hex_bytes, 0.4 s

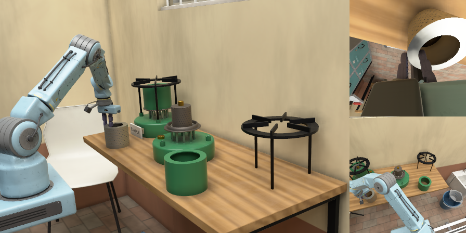R -342 435 1702, -1 100 0, 87 1 -49, 21. Base. Camera 533, -2 24 97, 100 7 0

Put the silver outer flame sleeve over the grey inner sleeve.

8008017CF800800800FFF800800800
